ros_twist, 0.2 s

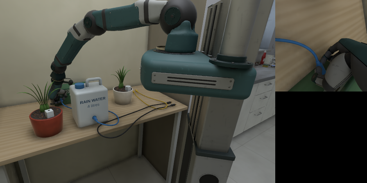R 686 -255 38, -7 -60 -80, 60 61 -51, 2, tips 20 34 107, 19 58 108, 7 45 62. Base. Camera 89 574 466, 14 -93 -35, -99 -17 4

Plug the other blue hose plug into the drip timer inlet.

twist: {linear: {x: 0.011, y: -0.019, z: 0.005}, angular: {x: 0.00, y: 0.00, z: 0.00}}
gripper: {position: 0.000}
thumb: {thumb_x: 0.000, thumb_y: 0.000, thumb_z: 0.000}
index: {index_x: 0.000, index_y: 0.000, index_z: 0.000}
middle: {middle_x: 0.000, middle_y: 0.000, middle_z: 0.000}
cmd_vel: {linear: {x: 0.000, y: 0.000}, angular: {z: 0.00}}
